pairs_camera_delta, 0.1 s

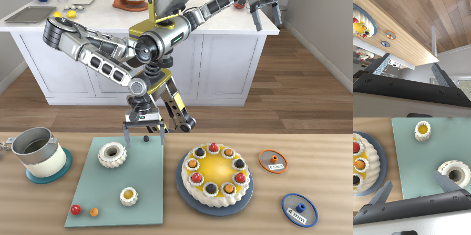R -111 90 738, 4 93 38, -99 7 -9, 110. L 376 -378 836, 34 92 19, 83 -38 41, 110. Camera 692, 1 -72 -70

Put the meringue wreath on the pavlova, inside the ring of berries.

R: position x=-52 y=+4 z=+6 rotation rx=+0.2 ry=+5.8 rz=+6.2 | L: position x=+0 y=+0 z=+0 rotation rx=+0.0 ry=-0.1 rz=-0.1
